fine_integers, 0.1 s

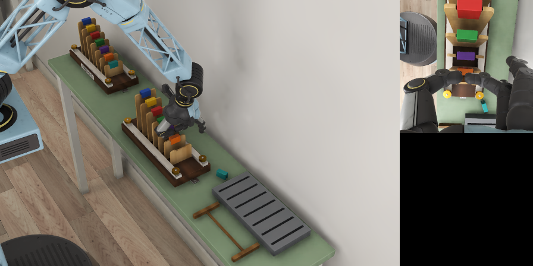R 592 -169 130, -2 34 -94, 100 7 1, 3, tips 0 -19 154, 30 91 177, 0 7 152, -30 92 177. Base. Camera -60 -1420 1284, 40 66 -63, 86 -51 0
59232,-16893,13039,-19531,-21031,-3538,289,0,-1949,15391,3034,9148,17733,0,669,15208,-3034,9160,17743,0,0,0

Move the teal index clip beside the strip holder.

59239,-16898,13225,-19518,-21014,-3534,186,0,-2449,15791,3034,12448,15733,0,1469,16008,-3034,12460,15743,14,0,1
